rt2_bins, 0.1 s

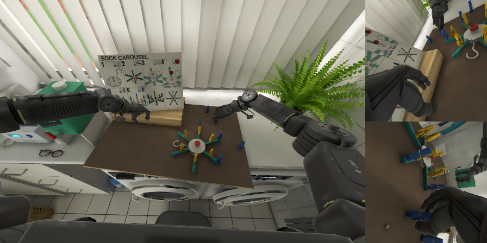R 619 -180 58, 44 24 -86, -48 88 0, 25, tips 13 20 105, 20 58 105, 6 58 105, -8 34 55, -18 33 50. L 525 220 124, 0 0 -100, -71 70 0, 36, tips 12 -15 104, 20 -63 105, 6 -64 105, -8 -34 55, -18 -33 50. Base. Head 2 49. Camera 132 3 583, 65 3 -76, 4 -100 0

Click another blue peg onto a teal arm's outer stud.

0 128 128 126 128 128 128 205 128 130 128 128 126 128 128 126 128 128 128 128 128 128 128 128 128 128 128 128 128 143 128 128 128 128 128 128 128 128 128 128 128 128 128 128 128 128 128 128 128 128
